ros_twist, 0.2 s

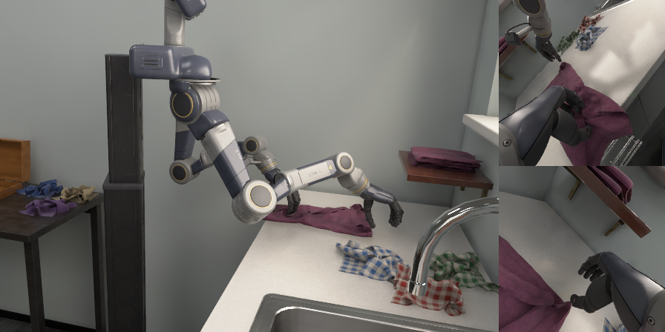R 645 -226 962, 22 -3 -98, 97 -11 22, 42, tips 15 18 125, 21 75 125, 4 75 125, -13 76 122, -28 77 110. L 386 -25 929, 5 -4 -100, -71 70 -6, 37, tips 15 -23 124, 21 -75 125, 4 -76 125, -13 -73 122, -27 -74 109. Base. Camera 12 -1367 1442, 18 95 -25, 98 -18 5

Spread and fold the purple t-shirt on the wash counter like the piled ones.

right_twist: {linear: {x: 0.007, y: 0.010, z: 0.054}, angular: {x: -0.02, y: -0.15, z: 0.08}}
right_gripper: {position: 0.042}
right_thumb: {thumb_x: 0.000, thumb_y: 0.000, thumb_z: 0.000}
right_index: {index_x: 0.000, index_y: 0.000, index_z: 0.000}
right_middle: {middle_x: 0.000, middle_y: 0.000, middle_z: 0.000}
right_ring: {ring_x: 0.000, ring_y: 0.000, ring_z: 0.000}
right_little: {little_x: 0.000, little_y: 0.000, little_z: 0.000}
left_twist: {linear: {x: 0.000, y: 0.000, z: 0.000}, angular: {x: 0.00, y: 0.00, z: 0.00}}
left_gripper: {position: 0.034}
left_thumb: {thumb_x: 0.000, thumb_y: 0.006, thumb_z: 0.004}
left_index: {index_x: 0.000, index_y: 0.000, index_z: 0.000}
left_middle: {middle_x: 0.000, middle_y: 0.000, middle_z: 0.000}
left_ring: {ring_x: 0.000, ring_y: 0.012, ring_z: 0.000}
left_little: {little_x: 0.000, little_y: 0.006, little_z: 0.000}
cmd_vel: {linear: {x: 0.000, y: 0.000}, angular: {z: 0.00}}
